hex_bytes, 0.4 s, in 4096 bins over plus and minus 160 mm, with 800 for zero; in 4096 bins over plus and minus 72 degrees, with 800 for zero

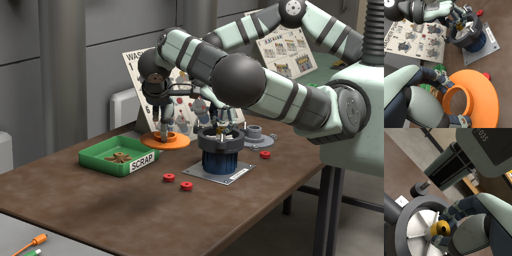R 95 525 1588, 1 100 1, 80 0 -60, 19, tips 11 23 104, 20 55 105, 4 55 105, -9 34 52. L -44 466 1360, 1 100 0, -7 0 -100, 45, tips 13 -9 105, 20 -67 106, 5 -68 105, -9 -36 47. Base. Camera 643, 1 32 95, 100 -3 0

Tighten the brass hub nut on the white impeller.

8048048018008089DCF338078017F38008008007FF7F67F48008077E77FB8048038008008009F9800800800800800800800800800800800800800800800
